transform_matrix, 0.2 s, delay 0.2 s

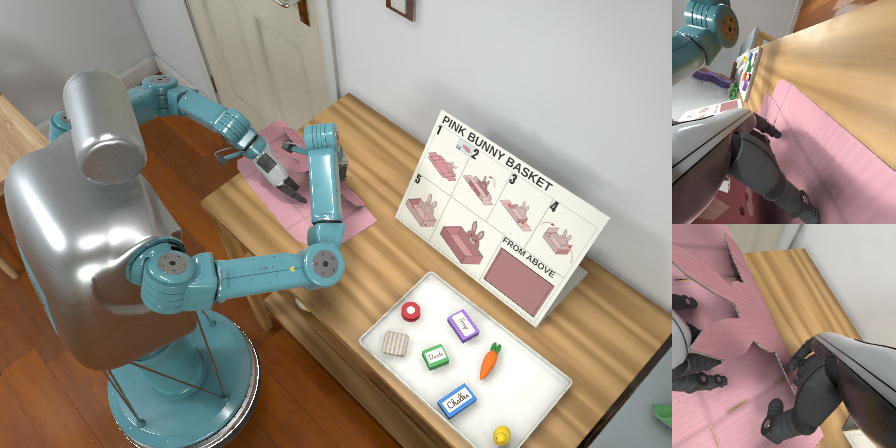R 564 -107 42, -35 -16 -92, 84 38 -38, 29, tips 16 16 107, 16 77 107, 6 44 75. L 504 -9 11, 42 -2 -91, 1 100 -1, 73, tips 15 13 123, 15 -106 123, 6 -44 74. Base. Camera 109 -930 1268, 27 49 -83, 80 -59 -8
right matrix: -0.410 0.843 -0.348 0.564 0.912 0.377 -0.161 -0.107 -0.004 -0.384 -0.923 0.042; gripper: 0.029; thumb: 0.016 0.016 0.107; index: 0.016 0.077 0.107; middle: 0.006 0.044 0.075
left matrix: -0.907 0.015 0.421 0.504 0.009 1.000 -0.015 -0.009 -0.421 -0.010 -0.907 0.011; gripper: 0.073; thumb: 0.015 0.013 0.123; index: 0.015 -0.106 0.123; middle: 0.006 -0.044 0.074
base: 0.000 0.000 0.000

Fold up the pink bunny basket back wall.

right matrix: -0.348 0.902 -0.254 0.547 0.937 0.334 -0.100 -0.131 -0.005 -0.273 -0.962 0.069; index: 0.016 0.076 0.107; middle: 0.006 0.044 0.074
left matrix: -0.914 0.009 0.406 0.505 0.010 1.000 -0.001 -0.006 -0.406 0.003 -0.914 -0.004; gripper: 0.058; thumb: 0.023 -0.004 0.127; index: 0.019 -0.090 0.127
